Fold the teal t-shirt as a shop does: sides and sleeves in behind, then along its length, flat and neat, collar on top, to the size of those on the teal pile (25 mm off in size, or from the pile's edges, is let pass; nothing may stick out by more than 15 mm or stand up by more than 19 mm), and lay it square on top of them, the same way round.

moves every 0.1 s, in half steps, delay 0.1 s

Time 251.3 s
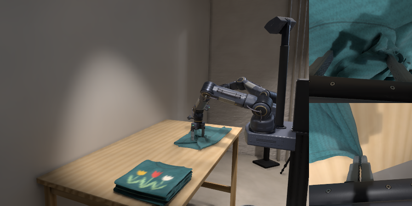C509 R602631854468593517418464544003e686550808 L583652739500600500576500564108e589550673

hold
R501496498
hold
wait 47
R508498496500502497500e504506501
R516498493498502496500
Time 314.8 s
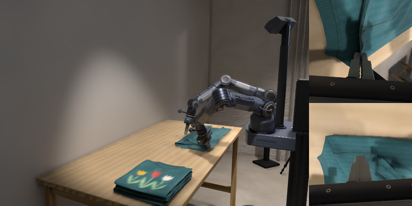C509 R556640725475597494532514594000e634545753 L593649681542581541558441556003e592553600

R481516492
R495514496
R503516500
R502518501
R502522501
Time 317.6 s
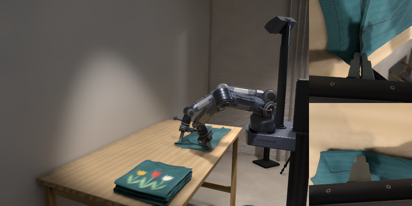C509 R547653724473596495531514594000e629559748 L595649679542581541558441556003e593552599

L500506503502496497500
L499506504502496497500
L499506504503496500500
L499506504503498500510
L503500502501498498508
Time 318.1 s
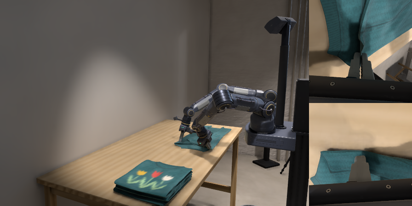C509 R547653724473596495531514594000e629559748 L594651680542579544555439557003e593555598

L505496504500500500518
L508492506500500500500
L508492506
L506494505
R504492501 L502496501
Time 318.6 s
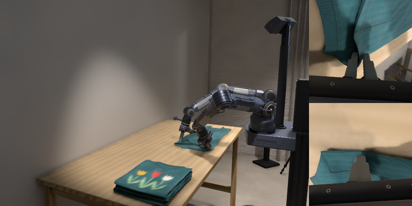C509 R547653724473596495531514594000e629559748 L595650681543579544555438557014e593555598

R513460503498498496500 L497496495
R522428505498498493500 L492492488
R529432508499500492500 L490486484e508500486
R534454509499500492500 L485480483499500502504
R537470514499500492500 L480472484496498505500
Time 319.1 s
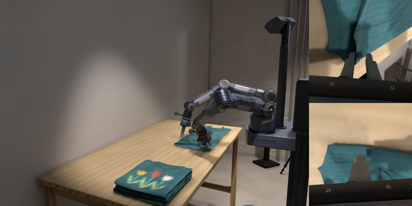C509 R551642725476597494531514594000e632550751 L593648679543579544555438557021e594554597

R539474518501502493500 L477462487492494507510
R541476522501504493500 L476452491488492511500
R541480522503506493500e517476521 L474446500483490515512
R542484524503506493500 L473444512481488518500
R547488522503506493500 L475442521479488517504
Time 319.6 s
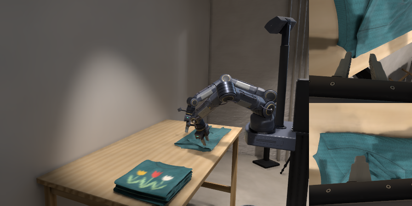C509 R560636730483598495534511593000e636542756 L586638676534585539556448565035e597541598

R548492520502504491500 L476444527482488513500
R546494516502504491500 L475448528483488512500
R544496515502504491500 L472456529483488512500
R546496513502504491500 L473462527483490512503e501472544
R543496514502502491500 L476470524486490512500
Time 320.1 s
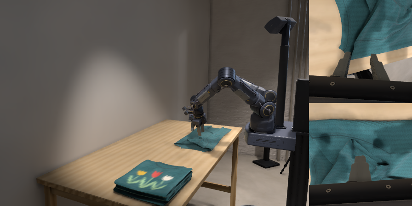C509 R572634735490599498539506592000e641535760 L579624683519595527553468578039e600524611

R542496511502502491500 L478474524487490510500
R539498508502504491500 L480478522487492507500
R538498507501504493500 L481482521488494506500
R531498507501502496500 L485486519491494505500
R526498506501502496500 L488490516492494507500
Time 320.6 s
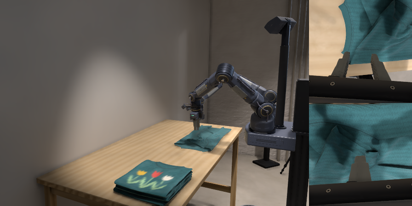C509 R582634737498600500542501591000e644531762 L572618689509598515549482585042e600520621

R516498503 L494494511
R507498501
hold
hold
hold
B500493500
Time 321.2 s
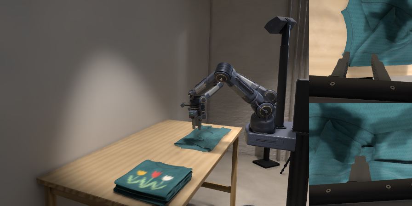C509 R586633738500600500543500590000e645529763 L570617691506599512547486587042e599519624

B500481500
B500467500
B499455500
B499446500
B500440499
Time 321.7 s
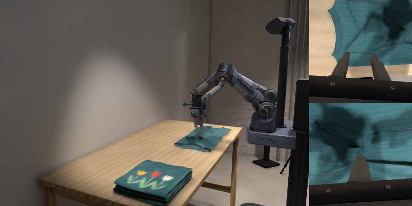C509 R592633749500600500543500590000e652529774 L576617702506599512547486587042e605519635

L501498498 B500437499
B499439499
B499441500
B500448500
B500458500
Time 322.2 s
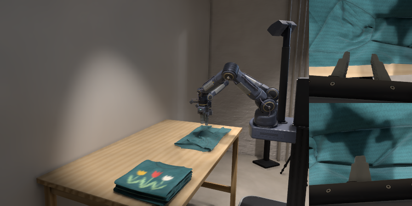C509 R607633778500600500543500590000e667529802 L592617731506599512547486587042e621519664

B500469499
B500483499
hold
hold
hold
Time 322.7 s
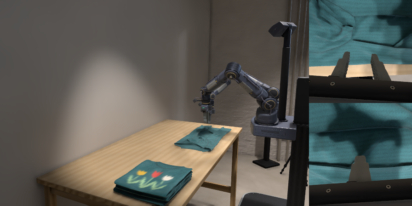C509 R614633790499600500543500590000e674529815 L599617744506599512547486587042e627519676

hold
hold
hold
hold
R513500506500500500510 L504502514500500503500
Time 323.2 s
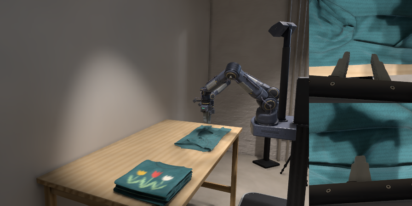C509 R614633790500600500543500590000e674529814 L598617743506599512547486587042e627519676

R527502511500500500509 L506506531
R536504516497502500500 L507508542499500504500
R542504518497502500511 L507510546498500506500
R547504522 L508510550499500507500
R549504522497500500507 L509512553501500506500
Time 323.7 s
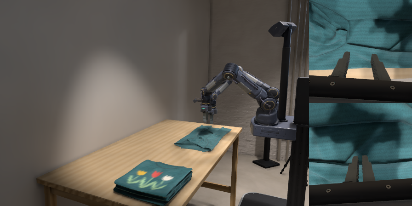C509 R620634793500600499544501590008e677527818 L599619751503599512547488587042e625520682

R552506524 L509512559499500507500
R554506525498502499509 L508514563499500507500
R555506524498502499500 L510514564499500507500
R557506525497502500504 L509514566501498508497e489520558
R558506526497502500500 L511514570501498508500e491522559
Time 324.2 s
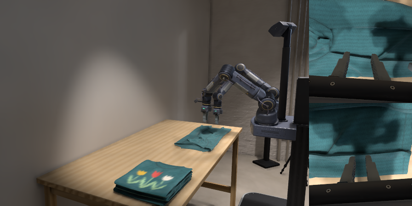C509 R635636799500600497545503589023e686521824 L601623768497599511548492587042e622524699

R558506526497502500504 L509516572499500507500
R555506524 L509516572498500509500
R555506524498500499504 L509516572500500510500
R554506523497500498500 L512516574500500510500
R549506522496502499500 L511516573500500510500
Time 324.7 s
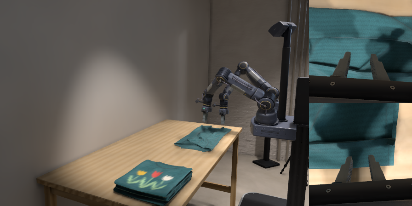C509 R650638806500600495546505589031e695517829 L603628788489599510548496588039e622530717

R546506519e528498522 L510516574501500508500
R543504517500502500505 L510516574501500508500
R536502513 L509516572501500508500
R530502511498500499500 L509516572500500510500e518540563
R518502507 L507516567500500510500
